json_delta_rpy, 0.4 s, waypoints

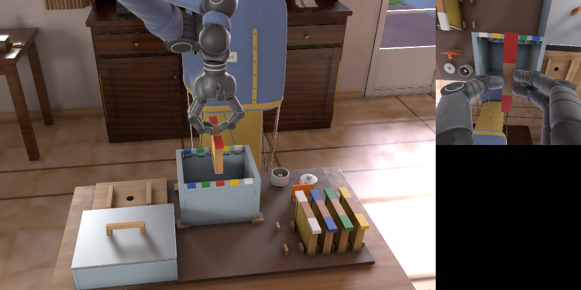R 737 -170 277, 0 0 -100, 1 -100 0, 15, tips 0 -19 159, 15 18 160, -15 18 160. Base. Camera 1803 -281 893, -84 9 -53, 11 99 -1

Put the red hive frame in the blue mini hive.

{"arm": {"position": {"x": -1.4, "y": -0.1, "z": -74.0}, "rotation": {"roll": -0.1, "pitch": 2.1, "yaw": 0.0}, "grip": 0.00, "thumb": {"thumb_x": 0.0, "thumb_y": 3.8, "thumb_z": -1.9}, "index": {"index_x": 0.0, "index_y": -3.0, "index_z": -1.2}, "middle": {"middle_x": 0.0, "middle_y": -3.0, "middle_z": -1.2}}}
